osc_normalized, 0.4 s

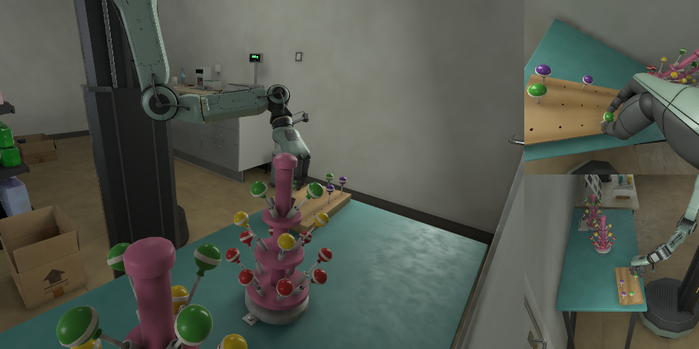R 365 346 86, 0 1 -100, 97 -26 0, 11, tips 19 33 149, 21 74 151, 8 52 89, -13 49 80. Base. Camera 993 -219 418, -77 54 -35, 57 82 3

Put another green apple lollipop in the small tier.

[-0.001, -0.002, 0.049, 0.000, 0.000, 0.000, 1.00, 0.006, 0.058, -0.016, 0.002, -0.043, -0.018, 0.000, 0.000, -0.024, 0.000, 0.000, -0.026, 0.000, 0.000, 0.000]
